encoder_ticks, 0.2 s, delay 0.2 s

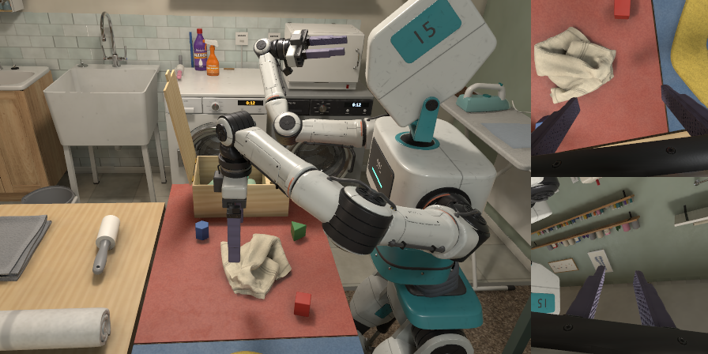R joints 85 5 49 78 -14 109 71, 196 -423 494, -93 34 16, -23 -86 46, 45. L joints 118 31 -100 84 -67 97 -128, 491 161 198, 0 0 -100, 0 100 0, 128. Torso joints 319. Base. Camera 445 893 773, -2 -87 -50, -100 0 3
3012,2109,2605,2936,1894,3293,2853,45,3392,2403,911,3004,1288,3156,595,128,319,0,0,2048

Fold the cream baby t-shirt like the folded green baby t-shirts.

2943,2153,2566,2868,1782,3329,2825,45,3394,2401,912,2999,1290,3160,593,128,315,0,0,2048
